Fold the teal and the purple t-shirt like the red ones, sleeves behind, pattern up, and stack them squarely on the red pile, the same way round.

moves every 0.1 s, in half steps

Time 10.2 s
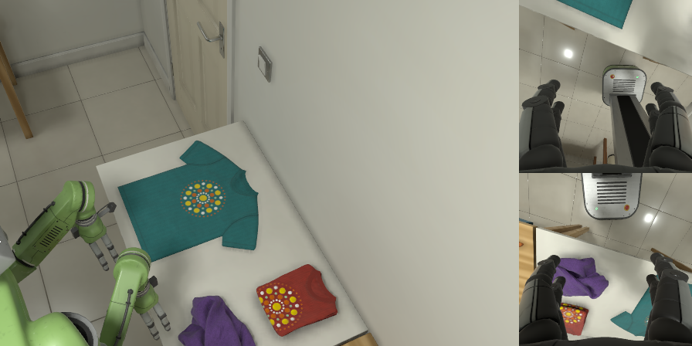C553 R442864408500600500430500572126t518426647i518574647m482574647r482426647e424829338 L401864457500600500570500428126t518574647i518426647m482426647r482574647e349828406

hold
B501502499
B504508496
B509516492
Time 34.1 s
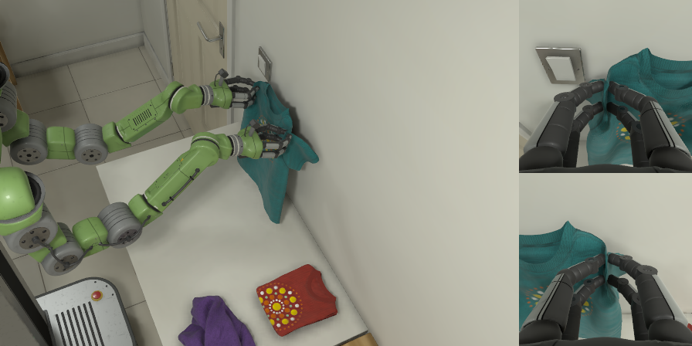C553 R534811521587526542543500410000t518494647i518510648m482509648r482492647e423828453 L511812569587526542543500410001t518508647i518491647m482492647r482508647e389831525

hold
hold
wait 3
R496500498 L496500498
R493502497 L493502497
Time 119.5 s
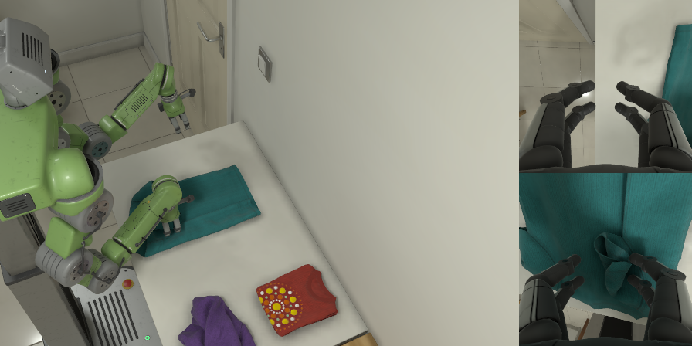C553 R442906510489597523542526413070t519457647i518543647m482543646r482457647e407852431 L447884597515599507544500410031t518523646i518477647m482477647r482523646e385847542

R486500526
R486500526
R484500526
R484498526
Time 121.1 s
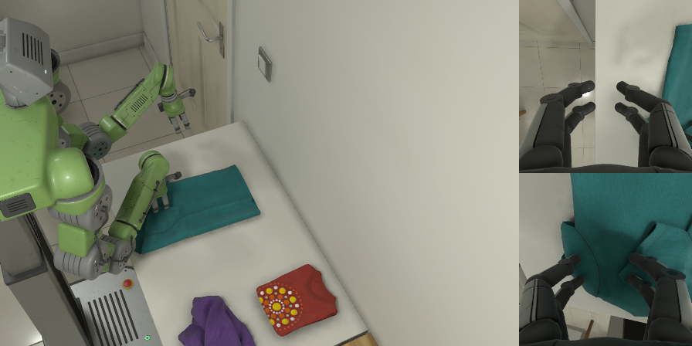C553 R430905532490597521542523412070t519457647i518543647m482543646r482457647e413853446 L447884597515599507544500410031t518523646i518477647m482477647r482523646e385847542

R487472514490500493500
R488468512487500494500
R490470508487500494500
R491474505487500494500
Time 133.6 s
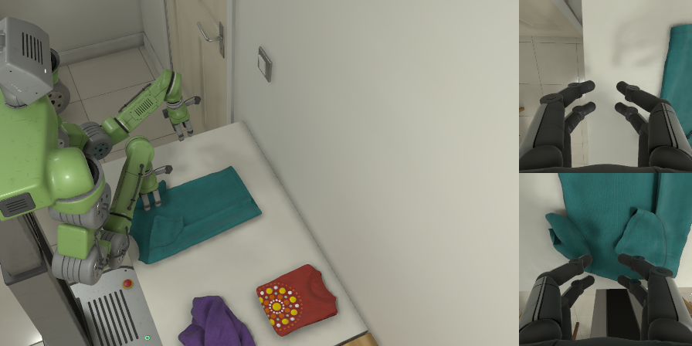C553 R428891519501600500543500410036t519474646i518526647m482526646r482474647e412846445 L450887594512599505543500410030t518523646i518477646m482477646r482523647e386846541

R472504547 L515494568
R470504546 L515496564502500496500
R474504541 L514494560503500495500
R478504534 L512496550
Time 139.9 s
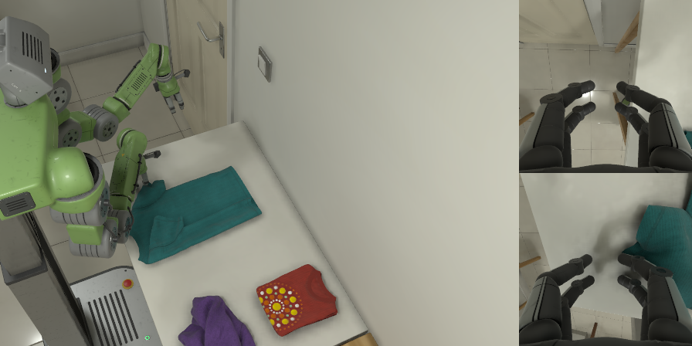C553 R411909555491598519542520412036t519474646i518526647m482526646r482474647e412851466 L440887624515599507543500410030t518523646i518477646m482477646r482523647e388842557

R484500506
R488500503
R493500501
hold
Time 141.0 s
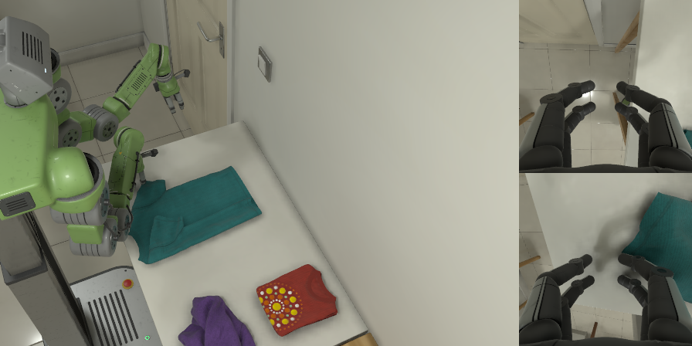C553 R409908556492598518542519412037t519474646i518526647m482526646r482474647e412850467 L440887624515599507543500410030t518523646i518477646m482477646r482523647e388842557

R509474495495500497500
R513478491493500497500
R520486485491500496500
R527494479489500495500
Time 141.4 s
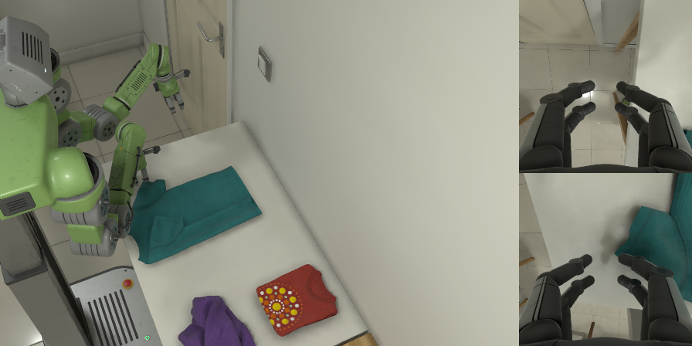C553 R412904554494599512543514411037t519474646i518526647m482526646r482474647e412849469 L440887624515599507543500410030t518523646i518477646m482477646r482523647e388842557

R532500473487500494500
R536500470487500494500
R538500469487500494500
R535500472489500495500
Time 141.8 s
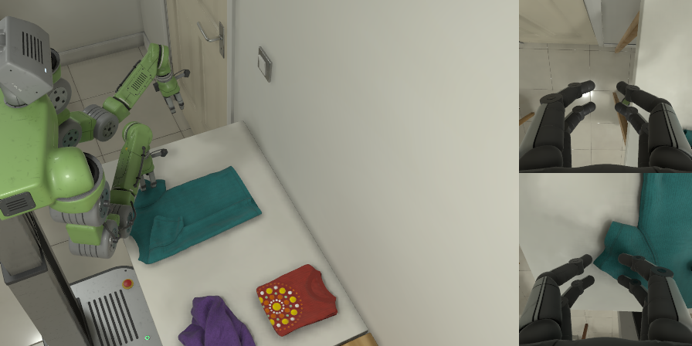C553 R420905548498600503543504410037t519474646i518526647m482526646r482474647e414848469 L440887624515599507543500410030t518523646i518477646m482477646r482523647e388842557

R528502478492500494500
R516506483
R507510490
R503518495498500499500
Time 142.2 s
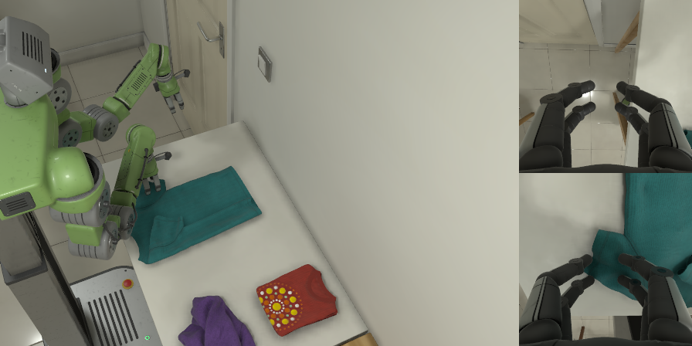C553 R424907545500600500543500410037t519474646i518526647m482526646r482474647e414848468 L440887624515599507543500410030t518523646i518477646m482477646r482523647e388842557

R501524498
R499520497
R498512499
R498506499
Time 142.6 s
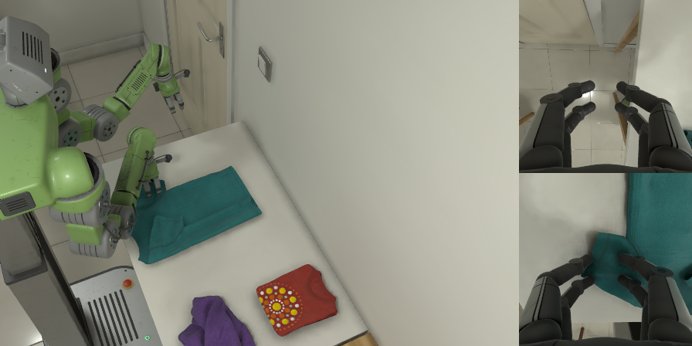C553 R424910545500600500543500410037t519474646i518527647m482527646r482475646e414848468 L440887624515599507543500410030t518523646i518477646m482477646r482523647e388842557

Ri500499500
Rm500499501
Rr500498501
Rm500500501r500499501
R500504496t500504500i500495500m500495500r500504500
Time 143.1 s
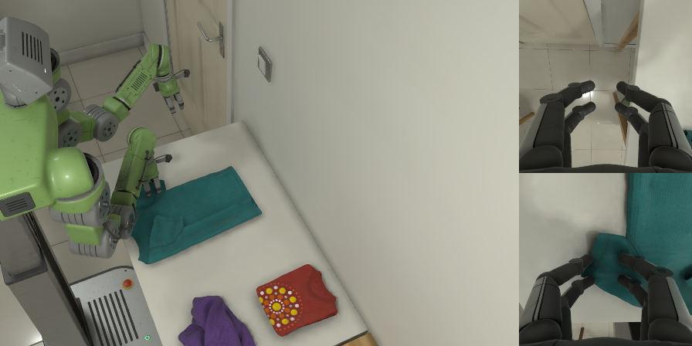C553 R424910545500600500543500410037t519474646i518526646m482526647r482475646e414848469 L440887624515599507543500410030t518523646i518477646m482477646r482523647e388842557

R501504494
R502504492t500504500i500495500m500495500r500504500
R502504492t500504500i500495500m500495500r500504500
R502504492t500504500i500495500m500495500r500504500
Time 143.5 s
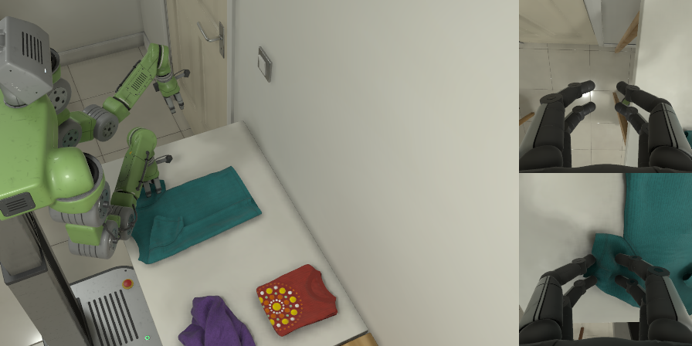C553 R424910544500600500543500410027t519479646i518521646m482521646r482479646e415849468 L440887624515599507543500410030t518523646i518477646m482477646r482523647e388842557

R502504492t500504500i500495500m500495500
R502504492t500504500i500495500m500495500r500504500
R502502490t500504500i500495500m500496500
R502502490t500504500i500495500m500496500r500503500
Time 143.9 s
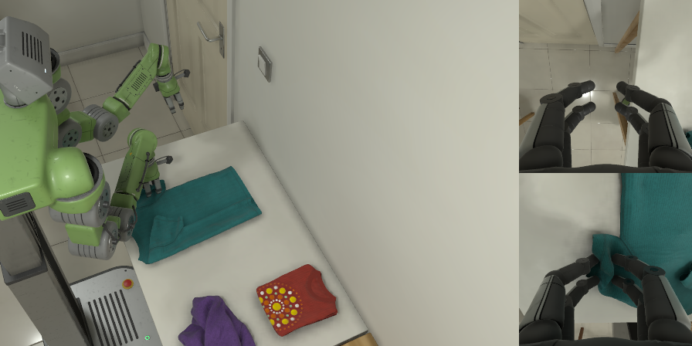C553 R425910543500600500543500410016t519484646i518516646m482516646r482483646e415849467 L440887624515599507543500410030t518523646i518477646m482477646r482523647e388842557

R502502492t500504500i500495500m500496500r500503500
R502502492t500504500i500496500m500496500r500503500
R502502492t500504500i500495500m500496500r500503500
R502502492t500504500i500495500m500496500r500503500
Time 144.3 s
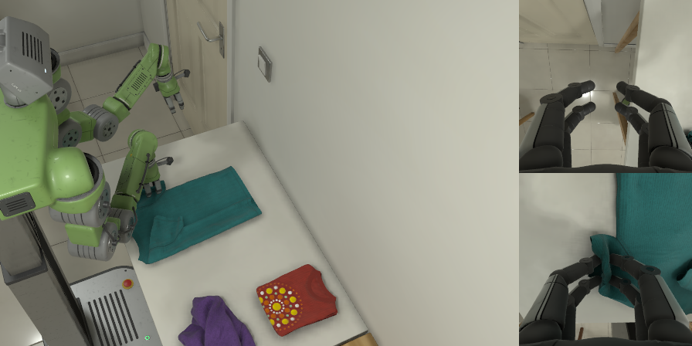C553 R425910542500600500543500410006t519489646i518511646m482511646r482486646e415849466 L440887624515599507543500410030t518523646i518477646m482477646r482523647e388842557

R502502492t500504500i500495500m500496501r500503501
Rt500505500i500495500m500496501r500503501
Rt500505500i500495500m500496501r500504501
Rt500506500i500494500m500494500r500505500
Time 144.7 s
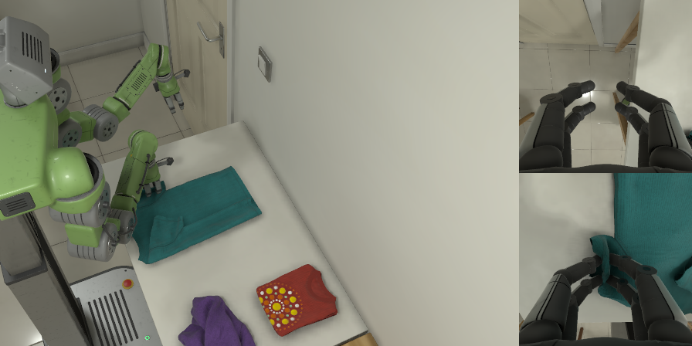C553 R425910542500600500543500410002t519491648i518509648m482507647r482488647e415849465 L440887624515599507543500410030t518523646i518477646m482477646r482523647e388842557

Rt500502499i500498499m500493500r500506500
Rm500493499r500507499
Rm500497498r500505499
Rt500516493i500479490m500480489r500520490
Rt500526486i500464479m500465477r500534479
Rt500533479i500456467m500456466r500542468
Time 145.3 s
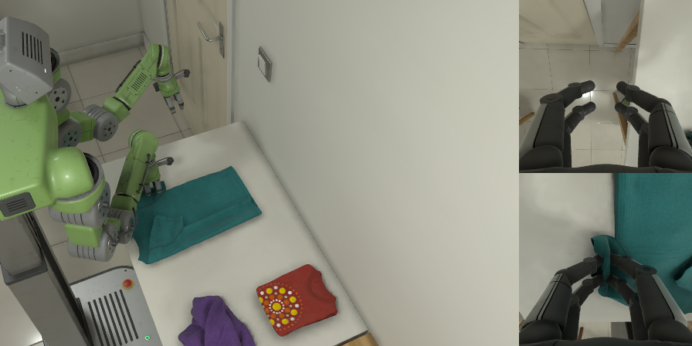C553 R425910542500600500543500410000t519493647i518509647m482506648r482490647e415849466 L440887624515599507543500410030t518523646i518477646m482477646r482523647e388842557

Ri500456468r500542469
R498504495503500499500 L502498496
R498504495504500500500m500457467 L504498495
R501502494507500499500 L509498491
R501500494510500498500 L515498487
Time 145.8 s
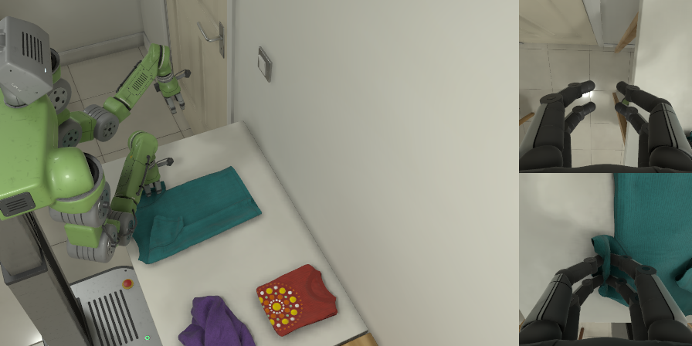C553 R425910542500600503543502410000t519493647i518509647m482506648r482490647e414850464 L441887623515599507543500410030t518523646i518477646m482477646r482523647e389842557

R499498493517500497500 L522500481
R499494493521502497500 L526500477499500502500
R500492491523502497500 L532502473
R502492492526502497500 L537502468499500502500
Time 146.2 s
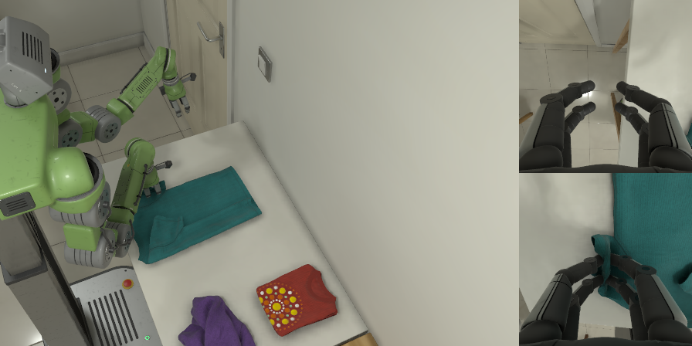C553 R425909541502599516543513411000t519493647i518509647m482506648r482490647e413853455 L446887619514599507543500410030t518523646i518477646m482477646r482523647e391842556

R501490494526502497500 L541504464498500504500
R499490493526504497500 L543506458498500504500
R500492496521504497500 L545506455498500504500
R500494496516502499500 L543506454
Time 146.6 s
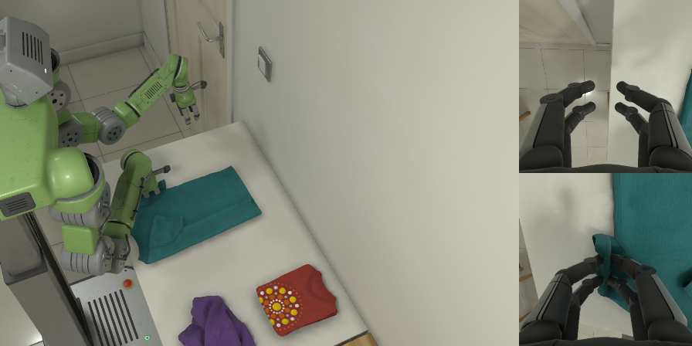C553 R426907541505594533541528413000t519493647i518509647m482506648r482490647e412855444 L455889611511599506544500410030t518523646i518477646m482477646r482523647e395842554

R499494497513502500500 L546506448498500504500
R498498495510502498500 L548508443
R500498496509502500500 L553506434498500504500
R500498496509502500500 L555508428497500505500
